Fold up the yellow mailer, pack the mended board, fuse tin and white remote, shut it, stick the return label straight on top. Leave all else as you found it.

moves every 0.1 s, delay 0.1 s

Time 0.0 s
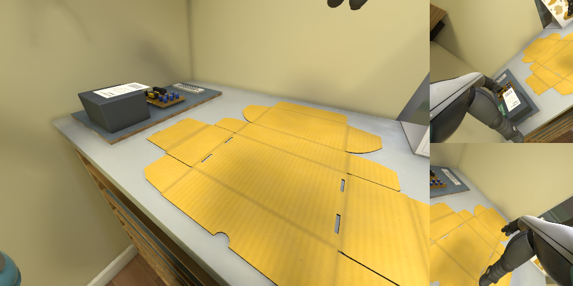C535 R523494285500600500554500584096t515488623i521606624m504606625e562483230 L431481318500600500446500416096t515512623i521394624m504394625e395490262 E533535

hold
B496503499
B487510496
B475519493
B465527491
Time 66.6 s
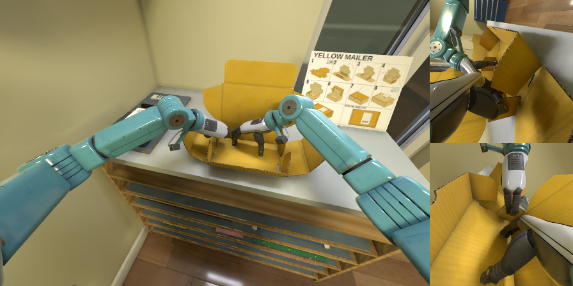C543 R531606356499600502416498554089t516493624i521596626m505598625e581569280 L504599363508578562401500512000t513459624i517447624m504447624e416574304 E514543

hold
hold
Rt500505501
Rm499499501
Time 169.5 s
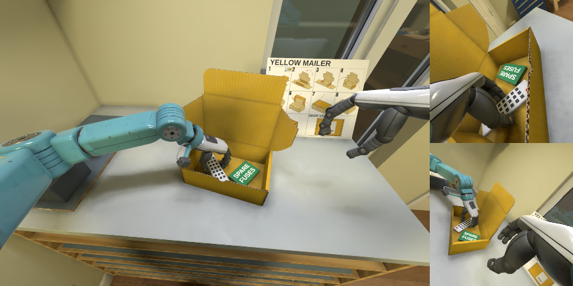C543 R564556310475597503455486588048t515515624i521578625m504578625e631543238 L502605332500600500408500460041t515482625i521427626m504427626e410564305 E514543

Lt500502500
hold
L500497500
L500488500t500499500
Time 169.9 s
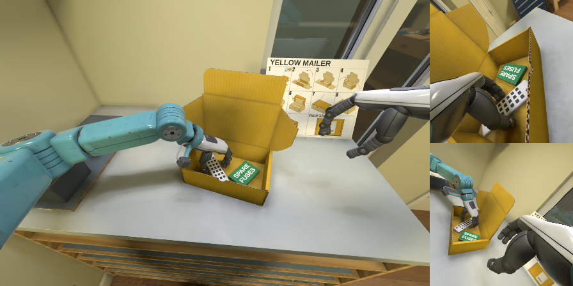C543 R564556310475597503455486588048t515515624i521578625m504578625e631543238 L502605332500600500408500460049t515486625i521421626m504421626e410564305 E514543

L500476499
L499461497
L495452496
L483453496500498500500e489473500
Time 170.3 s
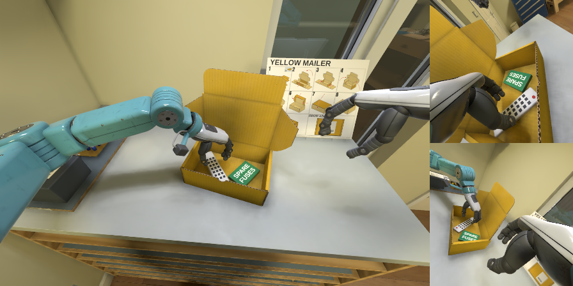C543 R564556310475597503455486588048t515515624i521578625m504578625e631543238 L502593331500600500408500460049t515485625i521421626m504421626e410560306 E514543

L470463497500495500500
L457478500500492500500
L448490502500490500500
L444496504499489500500
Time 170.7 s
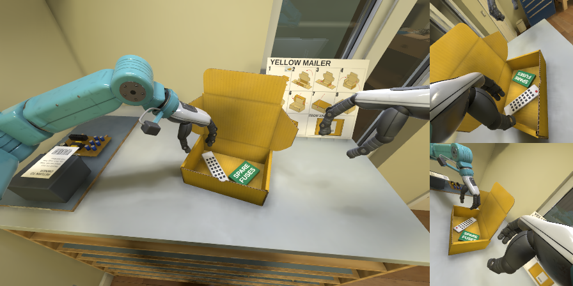C543 R564556310475597503455486588048t515515624i521578625m504578625e631543238 L487579331500600501412501452049t515485625i521421626m504421626e401551302 E514543

L445498505499488500500t500501500i500499500m500499500
L446499508500488501500
L445500510500487501500t500503500i500497500m500497500
L446501513499486500500
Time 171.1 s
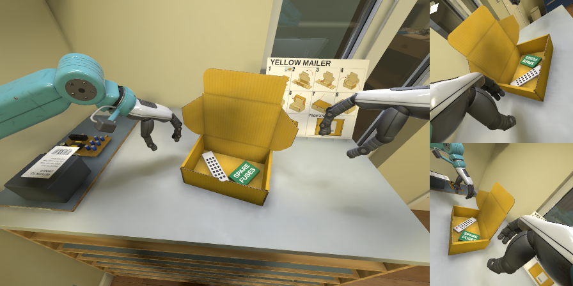C543 R564556310475597503455486588048t515515624i521578625m504578625e631543238 L464578333500600500422500437050t515486625i521421626m504420626e384548287 E514543

L446502515500485500500t500503500i500497500m500497500
L446503516500485501500t500504500i500497500m500497500
L446503516500485501500i500497500
L447502516500485500500t500504500i500496500m500496500
